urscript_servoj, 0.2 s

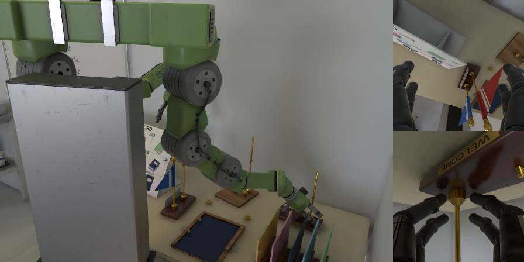R joints 43 -5 42 34 -22 -35 -39, 444 -626 51, 31 -65 -70, 90 44 0, 33, tips 18 -24 146, 18 25 146, -18 24 147, -18 -24 147. L joints -21 45 35 27 129 136 -120, 635 -19 333, 0 0 -100, 0 -100 0, 126, tips 18 74 147, 18 -74 147, -18 -74 147, -18 74 147. Torso joints 839. Base. Camera -690 -344 815, 92 15 -36, 17 -98 2
servoj([0.7525, -0.0958, 0.7335, 0.5906, -0.3852, -0.6082, -0.6793]) # right
rq_move(188) # right
set_thumb([0.018, -0.024, 0.146]) # right
set_index([0.018, 0.025, 0.146]) # right
set_middle([-0.018, 0.024, 0.147]) # right
set_ring([-0.018, -0.024, 0.147]) # right
servoj([-0.3710, 0.7866, 0.6057, 0.4734, 2.2485, 2.3760, -2.0926]) # left
rq_move(0) # left
set_thumb([0.018, 0.074, 0.147]) # left
set_index([0.018, -0.074, 0.147]) # left
set_middle([-0.018, -0.074, 0.147]) # left
set_ring([-0.018, 0.074, 0.147]) # left
set_torso([0.839])
set_base([0.000, 0.000, 0.0000])

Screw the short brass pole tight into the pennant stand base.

servoj([0.7755, -0.1178, 0.7585, 0.5792, -0.3265, -0.5521, -0.8134]) # right
set_index([0.018, 0.024, 0.146]) # right
set_middle([-0.018, 0.025, 0.147]) # right
set_ring([-0.018, -0.025, 0.147]) # right
servoj([-0.3708, 0.7884, 0.6031, 0.4732, 2.2498, 2.3740, -2.0915]) # left
set_base([0.000, 0.000, 0.0001])
